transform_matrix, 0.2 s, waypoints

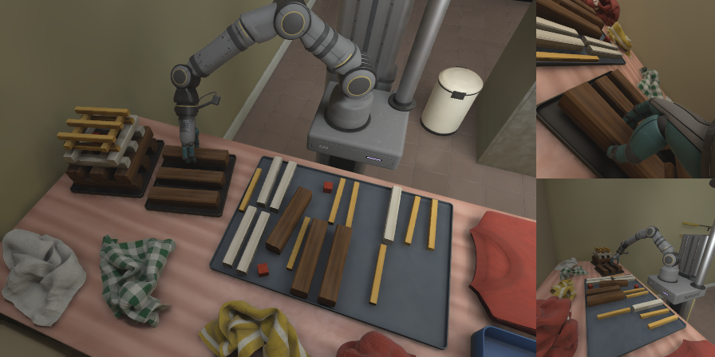R 369 -389 55, 0 0 -100, 98 21 0, 37, tips 13 15 105, 18 64 105, 4 64 105. Base. Camera 904 56 790, -56 -23 -80, -34 94 -3
matrix: -0.212 0.977 0.000 0.369 0.977 0.212 -0.002 -0.389 -0.002 0.000 -1.000 0.055; gripper: 0.037; thumb: 0.013 0.015 0.105; index: 0.018 0.064 0.105; middle: 0.004 0.064 0.105
base: 0.000 0.000 0.000

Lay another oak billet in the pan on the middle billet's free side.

matrix: -0.220 0.975 0.001 0.369 0.975 0.220 -0.002 -0.389 -0.002 0.000 -1.000 0.046; gripper: 0.022; thumb: 0.015 0.037 0.100; index: 0.017 0.051 0.102; middle: 0.004 0.057 0.104
